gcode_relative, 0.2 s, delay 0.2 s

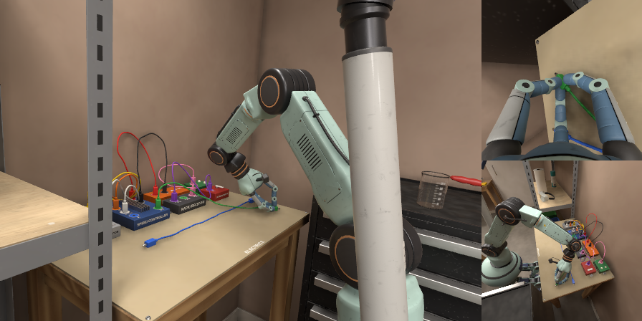R 339 -333 16, -53 -47 -71, 53 47 -71, 7, tips 0 -8 143, 13 4 145, -12 4 145. Base. Camera -112 595 356, 53 -83 -19, -83 -55 8

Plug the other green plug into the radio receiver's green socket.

G91 G1 X-0.1 Y0.0 Z2.2 A0.0 B0.0 C0.0 S0.0
M100 (index) -1.2 0.7 -0.3
